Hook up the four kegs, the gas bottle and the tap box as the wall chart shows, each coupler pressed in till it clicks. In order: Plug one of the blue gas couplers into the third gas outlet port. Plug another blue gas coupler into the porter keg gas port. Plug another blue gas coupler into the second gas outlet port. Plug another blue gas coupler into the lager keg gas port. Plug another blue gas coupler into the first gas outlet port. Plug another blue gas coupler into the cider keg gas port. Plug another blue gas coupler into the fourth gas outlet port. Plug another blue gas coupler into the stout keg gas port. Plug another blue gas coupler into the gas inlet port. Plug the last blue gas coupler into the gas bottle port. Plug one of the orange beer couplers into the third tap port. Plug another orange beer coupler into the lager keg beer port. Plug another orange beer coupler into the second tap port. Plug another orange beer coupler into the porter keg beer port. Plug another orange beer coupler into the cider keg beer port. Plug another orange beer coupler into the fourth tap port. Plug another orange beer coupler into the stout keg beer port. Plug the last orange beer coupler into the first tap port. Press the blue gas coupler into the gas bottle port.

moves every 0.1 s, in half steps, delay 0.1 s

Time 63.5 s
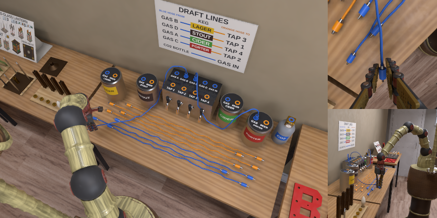C558 R376839435497600500529501404016e406699362

R503364544511488466500
R506368552515482458500
R510376561518478451500
R513386568523474446500
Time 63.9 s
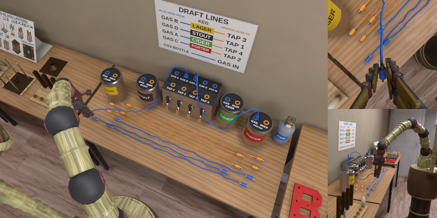C558 R376812444518598508537501407016e402690357

R516400573527472446500
R517410575531470447500
R519424577535470450500
R519432579536468452500
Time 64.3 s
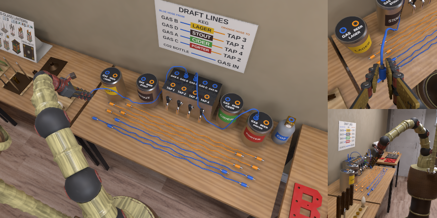C558 R379791460548582530554499416016e395691355

R520444580538466455500
R524454584541464457500
R525464589545464460500
R528478593544462464500
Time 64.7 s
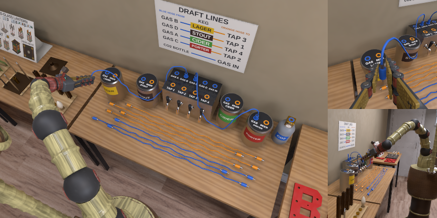C558 R383780478559553561572499431016e392694355

R530504602543460470500
R536530605538460475500
R533562590526470485500
R525582566511480494500
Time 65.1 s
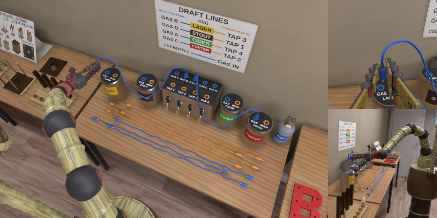C558 R390780499548519586588498452016e396706363

R513578535
R508562512500494500500
R502532498
hold
